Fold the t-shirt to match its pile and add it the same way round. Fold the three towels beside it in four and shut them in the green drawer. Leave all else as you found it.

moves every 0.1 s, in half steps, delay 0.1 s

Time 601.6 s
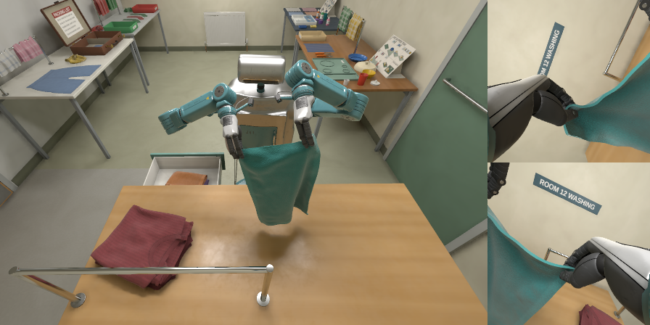C546 R496632385530587461486464408000t516541623i520556624m504554623e423638441 L548613378531585458526535590000t516460624i521446625m504447624e602616433

R491476507498496516500 L501506510498506520500
R493476507496498517500 L501506510498506520500
R493478507494498517500 L499508510500506520500
R490480505494498517500 L499508510500506520500
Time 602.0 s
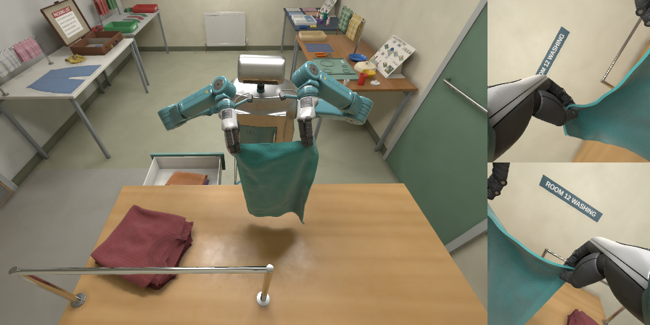C546 R493627386519589459494459409000t516541623i520556624m504554623e424632442 L548615380513589456524541588000t516460624i521446625m504447624e609622433

R490478505493498515500 L497508510500506518500
R493478507495498515500 L497510510498508518500
R493480507495498515500 L497510508498506518500
R495482507495500515500 L499508506500506516500
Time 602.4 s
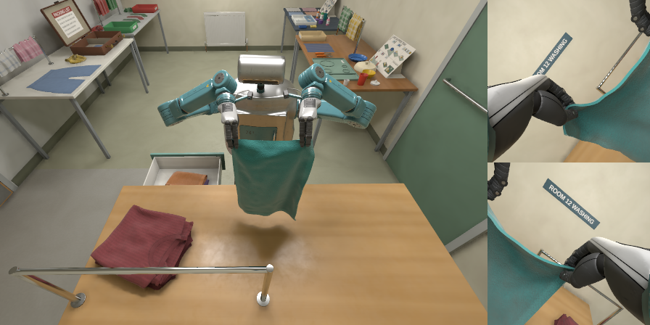C546 R491623387510589456500456410000t516541623i520556624m504554623e425629443 L547617382500589455522544587000t516460624i521446625m504447624e613625433

R496484504495500511500 L496506504499504512500
R498488504497498506500 L498506504501504510500
L500502502501502506500
R498498500500500502500
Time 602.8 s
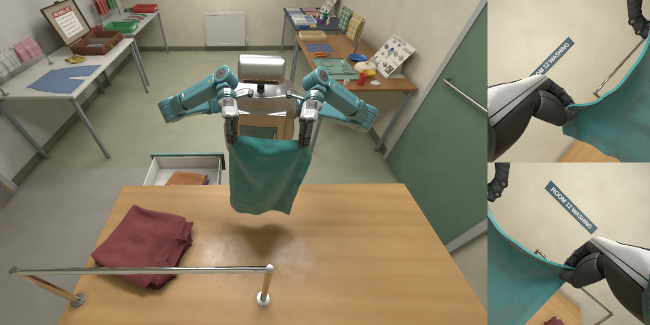C546 R490619388503588453504453412000t516541623i520556624m504554623e425626444 L546619383489588455521547586000t516460624i521446625m504447624e616629433

hold
hold
hold
hold
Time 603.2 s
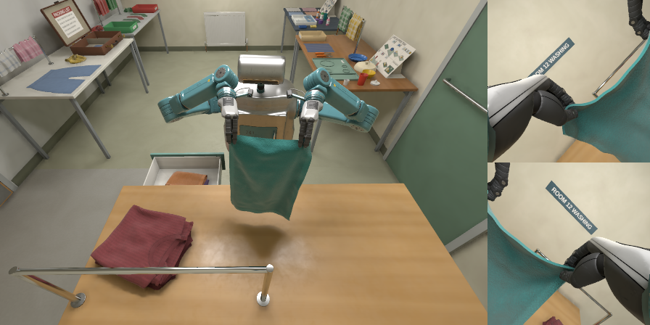C546 R490619388503588453505453412000t516541623i520556624m504554623e425626444 L546619383489588455521547586000t516460624i521446625m504447624e616629433

hold
hold
hold
hold
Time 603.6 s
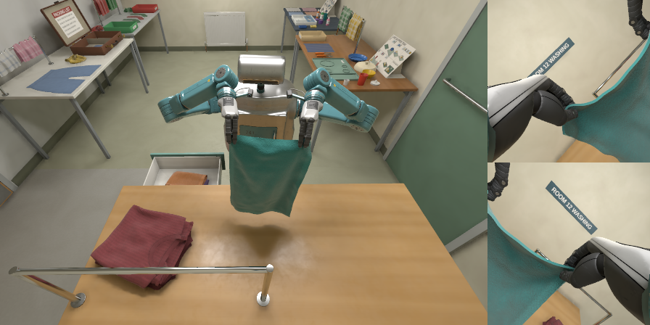C546 R490619388503588453505453412000t516541623i520556624m504554623e425626444 L546619383489588455521547586000t516460624i521446625m504447624e616629433

hold
hold
hold
hold
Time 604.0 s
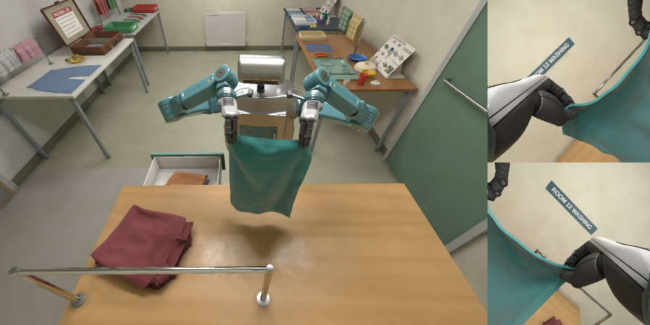C546 R490619388503588453505453412000t516541623i520556624m504554623e425626444 L546619383489588455521547586000t516460624i521446625m504447624e616629433

hold
hold
hold
hold
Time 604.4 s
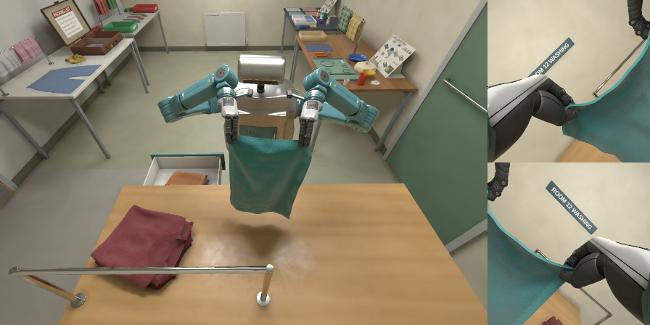C546 R490619388503588453504453412000t516541623i520556624m504554623e425626444 L546619383489588455521547586000t516460624i521446625m504447624e616629433

hold
hold
hold
hold
